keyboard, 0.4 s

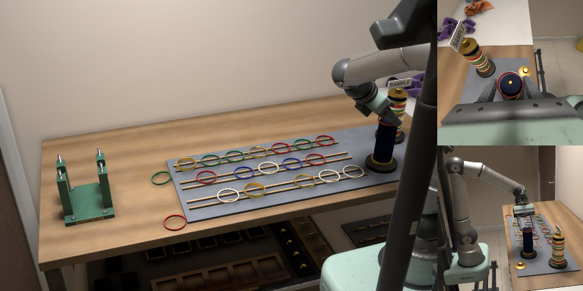R 460 684 1220, 66 71 26, 36 0 -93, 58. Camera 856, -1 53 85, 100 2 0

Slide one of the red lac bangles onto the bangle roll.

> f75 x4
